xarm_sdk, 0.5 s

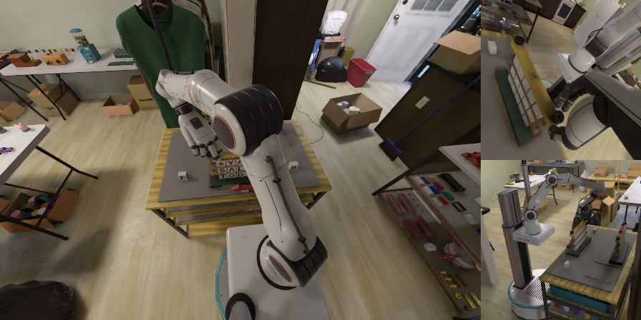R 479 236 253, -1 1 -100, -81 -59 0, 44, tips 22 33 176, 34 98 178, 9 99 177, -14 58 86, -31 57 78. Base. Head -6 53. Camera 16 150 798, 60 -7 -80, -11 -99 0
arm.set_servo_cartesian([478.8, 236.2, 253.1, -179.9, 0.8, -54.2])
arm.set_gripper_position(275)
arm.move_thumb(22.1, 33.2, 175.9)
arm.move_index(33.6, 97.8, 177.9)
arm.move_middle(9.1, 99.4, 177.3)
arm.move_ring(-14.1, 58.3, 86.0)
arm.move_little(-31.0, 57.0, 77.8)
base.move(0.0, 0.0, 0.0)
head.move(-6.2, 53.0)

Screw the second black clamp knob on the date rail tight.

arm.set_servo_cartesian([477.9, 236.8, 253.8, -180.0, 0.6, 4.2])
arm.set_gripper_position(255)
arm.move_thumb(20.9, 35.4, 176.3)
arm.move_index(33.6, 96.8, 177.9)
arm.move_middle(8.6, 97.6, 177.8)
arm.move_ring(-14.0, 56.4, 92.4)
arm.move_little(-30.2, 55.7, 84.8)
base.move(0.0, 0.1, 0.0)
